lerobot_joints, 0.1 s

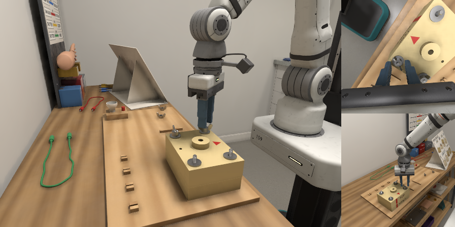R joints -9 9 125 0 47 59, 446 63 117, -1 0 -100, 77 64 -1, 28. Torso joints 467. Camera 692 520 328, -30 -89 -35, -95 32 0
{"j1.pos": -9.2, "j2.pos": 8.8, "j3.pos": 124.6, "j4.pos": 0.1, "j5.pos": 47.1, "j6.pos": 59.2, "grip.pos": 25, "t1.pos": 467.5}

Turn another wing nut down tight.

{"j1.pos": -9.2, "j2.pos": 10.1, "j3.pos": 125.6, "j4.pos": 0.1, "j5.pos": 44.8, "j6.pos": 59.1, "grip.pos": 25, "t1.pos": 467.5}
